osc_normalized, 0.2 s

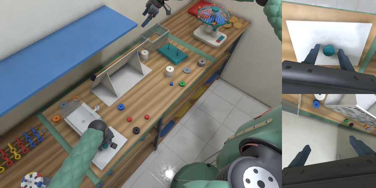R 967 -190 346, 41 41 -82, -70 71 0, 110. L 589 417 42, 0 0 -100, 0 100 0, 52. Base. Camera 206 489 1021, 43 -37 -82, -65 -76 0

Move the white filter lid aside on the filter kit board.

[-0.002, 0.001, 0.002, 0.000, 0.000, 0.000, -1.00, -0.006, -0.002, -0.019, 0.000, 0.000, 0.000, 0.05, 0.000, 0.000, 0.000]
